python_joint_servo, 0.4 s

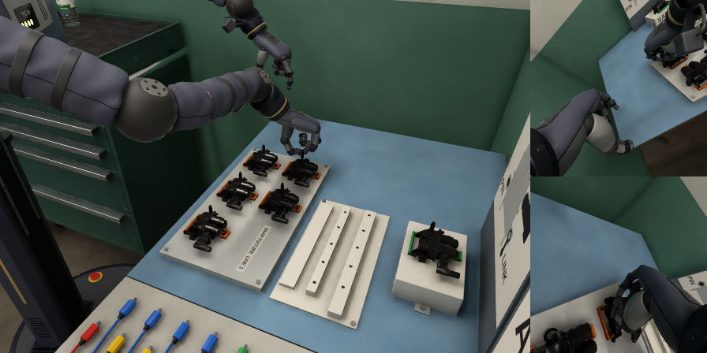R joints 59 0 -86 60 22 -62 60, 627 64 31, 8 -14 -99, 97 23 5, 0, tips 18 37 106, 19 54 109, 7 45 63, -10 42 56, -22 42 51. L joints 86 63 -110 98 70 -31 22, 566 298 122, 1 0 -100, -91 42 -1, 45, tips 15 -6 124, 15 -87 125, 6 -44 74, -10 -40 66, -22 -39 60. Torso joints 770. Base. Camera 533 -740 552, 0 81 -59, 100 -1 -2
right.servo_j([1.036, -0.004, -1.494, 1.042, 0.376, -1.081, 1.041])
right.gripper.move(0.000)
right.move_thumb(0.018, 0.037, 0.106)
right.move_index(0.019, 0.054, 0.109)
right.move_middle(0.007, 0.045, 0.063)
right.move_ring(-0.010, 0.042, 0.056)
right.move_little(-0.022, 0.042, 0.051)
left.servo_j([1.496, 1.096, -1.914, 1.713, 1.221, -0.541, 0.384])
left.gripper.move(0.045)
left.move_thumb(0.015, -0.006, 0.124)
left.move_index(0.015, -0.087, 0.125)
left.move_middle(0.006, -0.044, 0.074)
left.move_ring(-0.010, -0.040, 0.066)
left.move_little(-0.022, -0.039, 0.060)
torso.move(0.770)
base.move(0.000, 0.000, 0.000)

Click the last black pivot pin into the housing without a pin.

right.servo_j([1.029, -0.012, -1.496, 1.022, 0.373, -1.067, 1.041])
right.move_thumb(0.021, 0.058, 0.092)
right.move_index(0.024, 0.035, 0.093)
right.move_ring(-0.011, 0.043, 0.056)
left.servo_j([1.495, 1.095, -1.914, 1.710, 1.225, -0.541, 0.381])
left.move_index(0.015, -0.087, 0.126)
left.move_ring(-0.010, -0.041, 0.065)
left.move_little(-0.021, -0.039, 0.060)
